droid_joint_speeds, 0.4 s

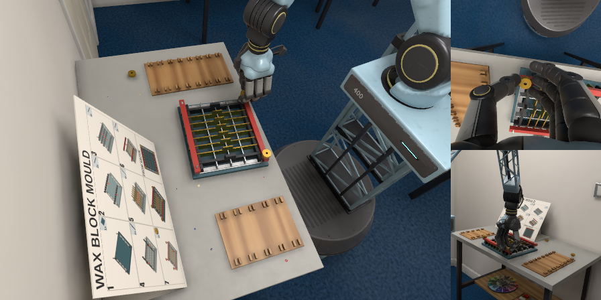R joints 90 43 59 137 -66 40 -64, 387 -276 871, -2 1 -100, 8 100 0, 21, tips 0 -22 175, 30 15 176, 0 23 179, -30 17 177. Torso joints 505. Camera 836 244 1610, -32 -40 -86, -88 46 11

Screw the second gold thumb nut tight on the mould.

[-0.20, -0.21, -0.28, 0.01, 0.24, -0.25, 1.49, 0.89, 0.000, -0.018, 0.007, 0.000, 0.009, 0.005, 0.000, 0.008, 0.004, 0.000, 0.004, 0.003, -0.001]
